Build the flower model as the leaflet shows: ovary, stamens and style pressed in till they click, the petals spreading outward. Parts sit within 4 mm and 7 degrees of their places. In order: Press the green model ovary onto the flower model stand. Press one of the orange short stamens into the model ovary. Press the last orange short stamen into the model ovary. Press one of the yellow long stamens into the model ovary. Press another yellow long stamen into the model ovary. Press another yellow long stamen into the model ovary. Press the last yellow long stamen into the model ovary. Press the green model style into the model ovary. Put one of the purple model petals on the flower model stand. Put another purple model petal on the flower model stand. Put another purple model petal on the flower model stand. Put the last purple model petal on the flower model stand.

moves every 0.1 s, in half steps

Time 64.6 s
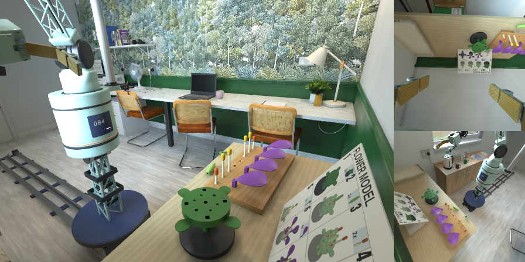C522 R415514360577541452557488581176e349365430

hold
R500502500
R500510500e500510500
R500520500e500522502
R500530500e500532502
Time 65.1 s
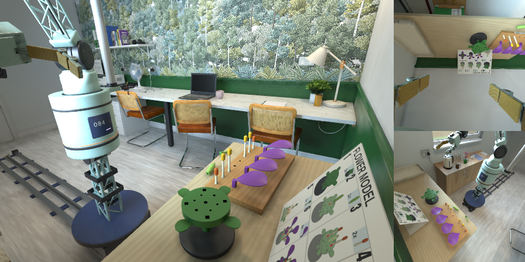C522 R415517360577541452557488581176e349367430

R500538500e500538500
R500548500e500546492
R500552500e500550488
R500546500e499546494
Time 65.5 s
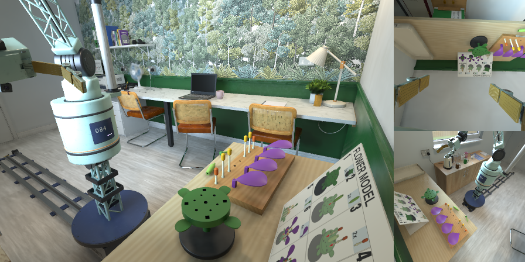C522 R415526360577541452557488581176e349377428

R500542500e500540500
R500540500e500540502
R500542500e500540502
R500542502e500542500
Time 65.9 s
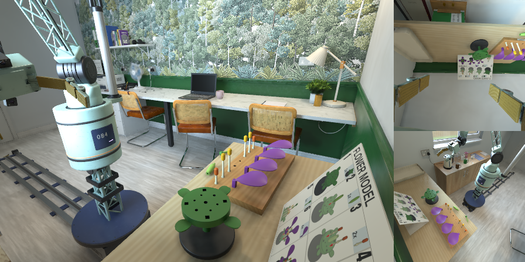C522 R415536360578541452557488581176e349386428

R500540502e500540502
R500542500e500540500
R500540500e500540502
R500540498e500540502
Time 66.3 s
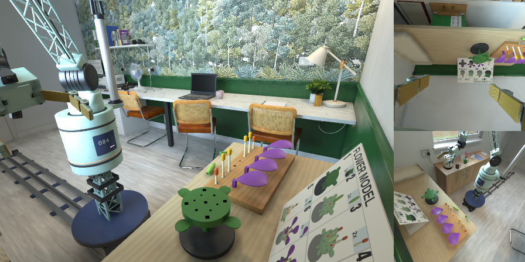C522 R415545360577541452557488581176e349395428

R500542500e500540500
R500540500e500540502
R500538500e499538504
R500538500e499538504
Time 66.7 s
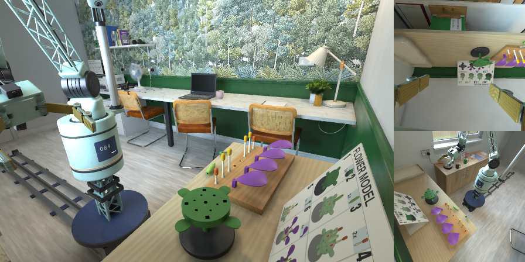C522 R415553360578541452557488581176e349404428

R500542500e500542500
R500542500e500542500
R500542500e500542500
R500542500e500542500
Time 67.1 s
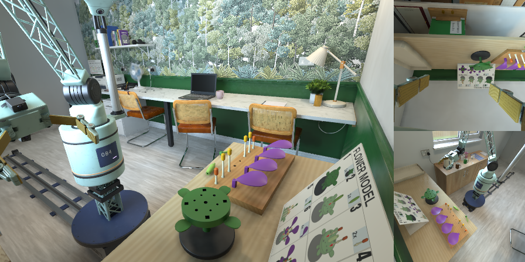C522 R415562360578541452557488581176e349413428

R500540500e500540502
R500534500e500534510
R500524500e499526516
R500514502e500516510
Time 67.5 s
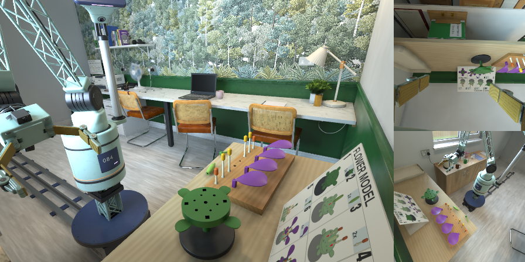C522 R415570360578541452557488581176e349421429

hold
hold
R525502517499492504460
R552506538497482507460
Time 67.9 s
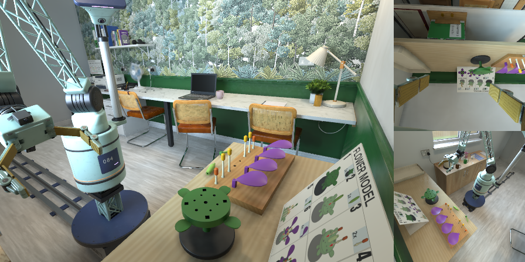C522 R417570362578542454555489583176e350421430

R575508555494472511460
R584510563493466513460
R591512568495460515460
R590514570495458517460
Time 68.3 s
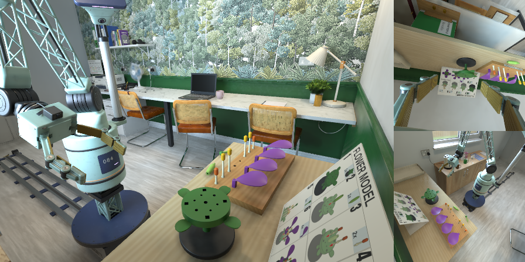C522 R434572375583547470535498594136e360419433

R590514570493456517460
R590516570492454519460
R589518568494452519460
R589518568492450519460
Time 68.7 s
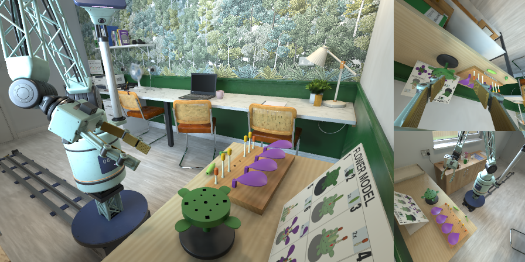C522 R454576390581558494503506600087e372418438

R587520567492450519460
R587522567492450519467
R587526567492452519500
R587530567492452519500
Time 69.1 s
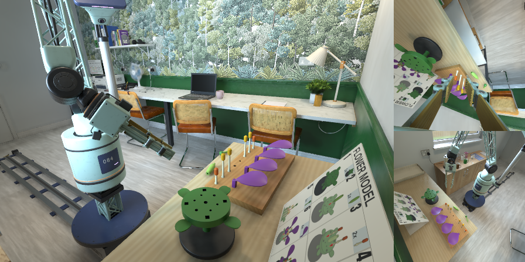C522 R473581405569570518465510593040e387420442

R585532569492452519500
R583536567491454517500
R581540566491456515500
R579546566493458515500
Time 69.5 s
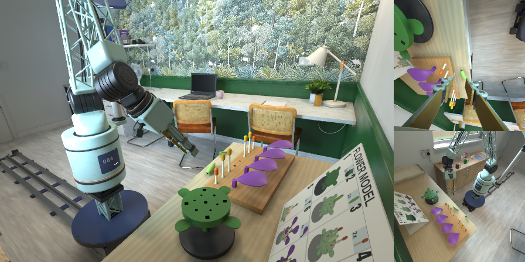C522 R491589419549580535434508575040e407425444

R576554563493460515500
R570560558493462513500
R556566549494468511500
R539566540494474509500
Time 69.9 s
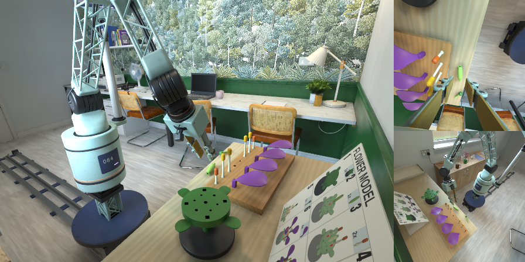C522 R504600431529586542416503554040e428436446

R523556527497482506500
R511542516497488504500
R503522507
hold
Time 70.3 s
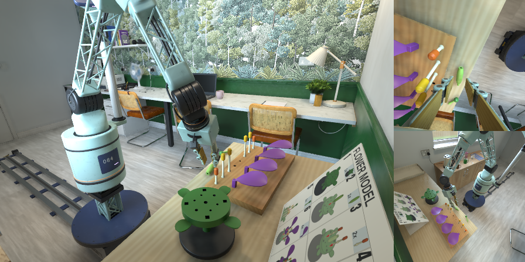C522 R509611436519588543409499542040e437443445

hold
hold
hold
R502514502
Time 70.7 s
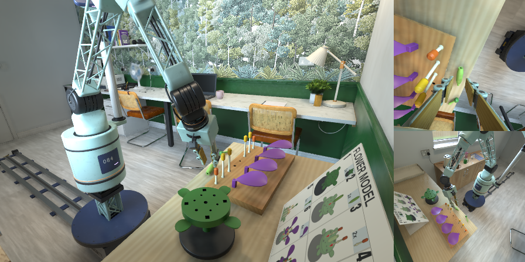C522 R509611436520588543410500543040e437443446

R505528505500498500500
R505534507
R503530507
R501522504
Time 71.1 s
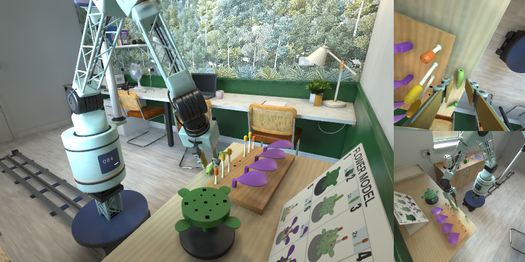C522 R510618438519588543409499542040e440447444

R504514503
R502506500
hold
hold
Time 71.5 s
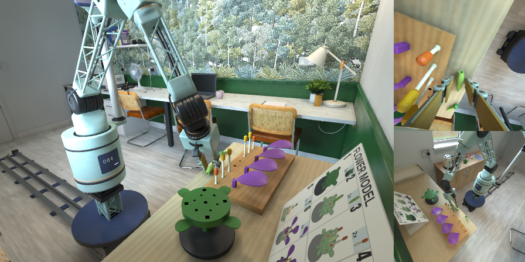C522 R510620438519588543409500542040e441448444

hold
R500500500500502500460
hold
hold
hold
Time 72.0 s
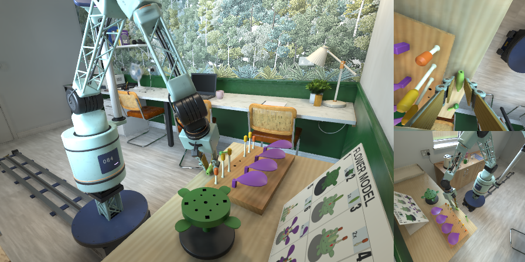C522 R510620438520588543410500543026e441448444

hold
hold
R500490500
R500472500498498500500
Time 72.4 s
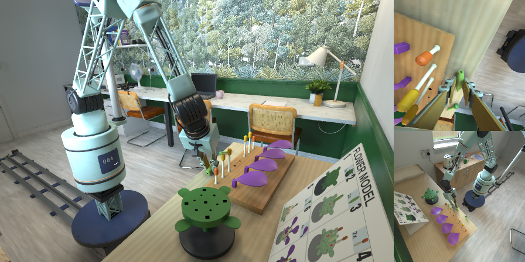C522 R510619438520588543410500543022e441447444

R499444496489498504500
R498420489478498510500
R496406479465496514500
R497404463458496518500
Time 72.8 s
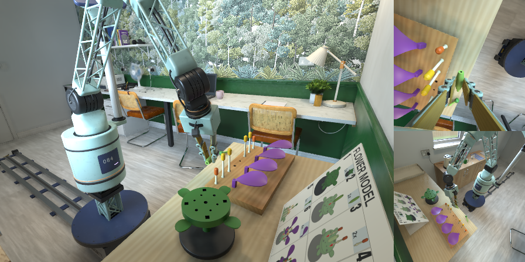C522 R509604435515594530409502541022e434435456

R496408448454496520500
R496418436451496521500
R495430428451496521500
R497442420449496521500
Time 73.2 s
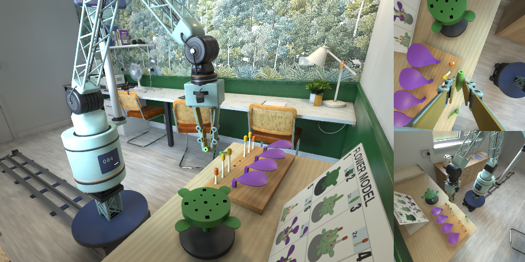C522 R508586422503600499408503538022e428425470

R494452413447496520500
R495460409447496520500
R493466407445496520500
R492474403443496520500
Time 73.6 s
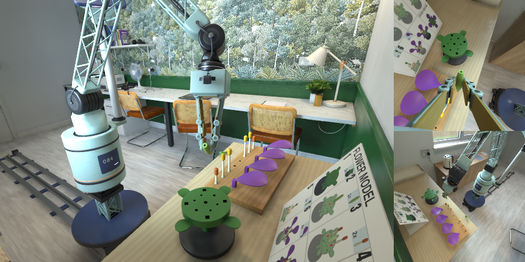C522 R506577403490593465406503534022e432425475

R493480397443496520500
R494488391443496522500
R493496389443496522500
R492508391446494518500
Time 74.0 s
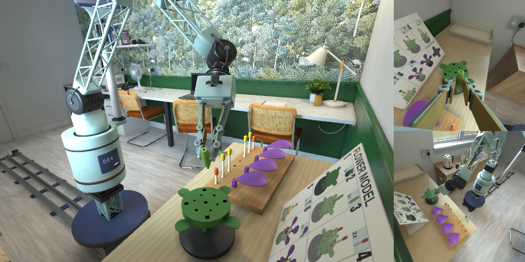C522 R504574380479573435405501531022e442433473

R494520403450494517500
R496534424459494513500
R499542451470496510500
R498540477482496507500
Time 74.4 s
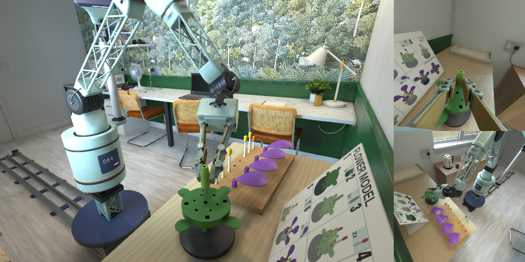C522 R503580363475551417404500529022e455447466

R501532496491498502500
R500516502
hold
hold
